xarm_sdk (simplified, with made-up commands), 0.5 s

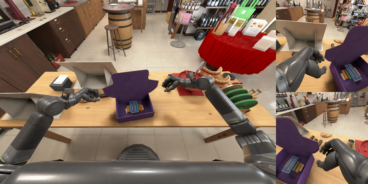R 475 -183 992, -9 66 -75, 99 14 0, 29, tips 15 26 124, 21 70 125, 4 70 125, -13 69 122, -28 70 109. L 393 249 993, 15 -65 -75, -97 -23 0, 20, tips 16 -32 122, 21 -66 124, 4 -68 125, -12 -69 122, -28 -71 109. Base. Head 0 52. Camera 65 0 1464, 62 0 -78, 0 -100 0
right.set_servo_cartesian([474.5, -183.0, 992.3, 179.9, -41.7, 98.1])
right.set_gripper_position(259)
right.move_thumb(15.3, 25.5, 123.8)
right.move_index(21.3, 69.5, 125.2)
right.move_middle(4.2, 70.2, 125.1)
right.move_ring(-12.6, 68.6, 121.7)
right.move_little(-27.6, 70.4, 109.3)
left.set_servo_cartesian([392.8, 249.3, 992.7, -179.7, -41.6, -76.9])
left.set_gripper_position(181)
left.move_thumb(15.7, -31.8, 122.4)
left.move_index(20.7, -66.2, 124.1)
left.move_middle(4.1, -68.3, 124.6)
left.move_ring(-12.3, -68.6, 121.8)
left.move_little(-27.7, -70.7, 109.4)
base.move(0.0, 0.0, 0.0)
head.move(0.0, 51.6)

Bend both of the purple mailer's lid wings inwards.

right.set_servo_cartesian([520.1, -126.5, 991.0, 180.4, -49.8, 94.1])
right.set_gripper_position(181)
right.move_thumb(15.4, 30.5, 123.5)
right.move_index(21.3, 66.0, 125.1)
right.move_middle(4.2, 67.7, 125.1)
right.move_ring(-12.6, 68.8, 121.7)
right.move_little(-27.5, 70.6, 109.3)
left.set_servo_cartesian([456.1, 214.8, 992.7, -180.1, -49.9, -73.0])
left.set_gripper_position(229)
left.move_thumb(14.8, -25.8, 124.7)
left.move_index(20.7, -67.5, 125.4)
left.move_middle(4.1, -67.6, 125.6)
left.move_ring(-12.3, -68.9, 121.8)
left.move_little(-27.6, -70.3, 109.4)
base.move(-0.1, 0.0, 0.0)
